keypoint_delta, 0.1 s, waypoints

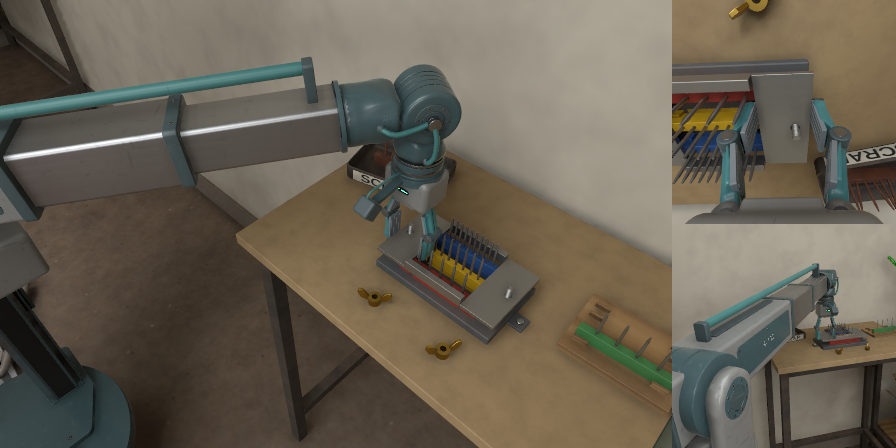R 95 561 529, 0 100 0, -70 0 71, 51. Base. Camera 609, -2 71 71, 100 2 0

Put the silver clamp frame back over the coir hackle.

R499501500510500493494500507 B500500500
